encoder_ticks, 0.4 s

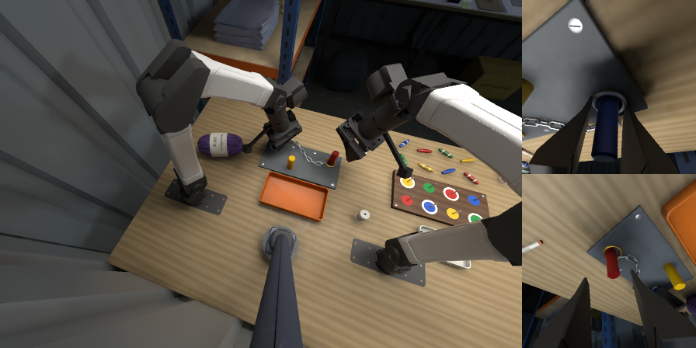R joints 34 -3 107 59 82 -23, 298 -135 920, 16 27 -95, -85 53 1, 50. L joints 35 8 119 34 87 -7, 323 112 821, 23 -22 -95, 67 74 0, 38. Camera -100 21 1426, 43 15 -89, 33 -95 0
2430,2014,3268,2722,2985,1788,50,2448,2136,3405,2440,3043,1972,38

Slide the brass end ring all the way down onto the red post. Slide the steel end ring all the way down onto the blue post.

2426,2007,3268,2743,2982,1779,50,2450,2134,3407,2439,3036,1977,50
